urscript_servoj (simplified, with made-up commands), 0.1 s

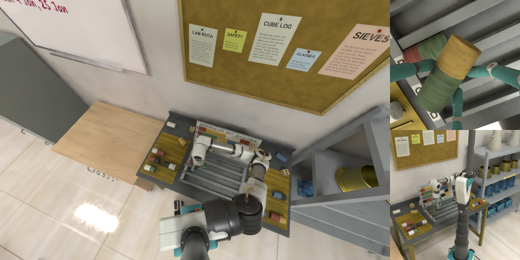R joints 49 41 -68 118 -122 98 64, 361 -97 111, 2 -1 -100, -100 -9 -2, 41, tips 0 -36 199, 17 15 197, -17 14 197. Torso joints 510. Base. Head -10 59. Camera 43 -18 1191, 50 -8 -86, -17 -99 0
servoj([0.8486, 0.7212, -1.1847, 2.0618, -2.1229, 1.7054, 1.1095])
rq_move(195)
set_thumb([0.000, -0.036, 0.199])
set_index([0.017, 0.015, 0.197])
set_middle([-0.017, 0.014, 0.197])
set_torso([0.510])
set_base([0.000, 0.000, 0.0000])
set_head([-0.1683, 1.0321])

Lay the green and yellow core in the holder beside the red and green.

servoj([0.7840, 0.8037, -1.1152, 2.0896, -2.1317, 1.6952, 1.3701])
rq_move(217)
set_thumb([0.000, -0.013, 0.194])
set_index([0.012, -0.002, 0.194])
set_middle([-0.014, -0.001, 0.194])
set_base([0.000, 0.000, 0.0001])
